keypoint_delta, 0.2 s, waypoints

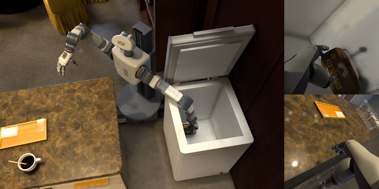R -542 1321 1052, 0 100 0, -69 0 -72, 96, tips 15 -12 123, 21 106 124, 4 106 125, -13 107 122, -28 104 102. L 336 2201 1015, -44 90 4, -88 -43 -19, 75, tips 10 -29 123, 23 -124 115, -4 -113 124, -16 -125 114, -31 -111 97. Base. Camera 2352, -4 84 54, 100 5 0

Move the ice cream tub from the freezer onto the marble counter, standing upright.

R500500500 L505513508503504494515503488t501500500i500500500m499499500r502500500l500500500 B500500500
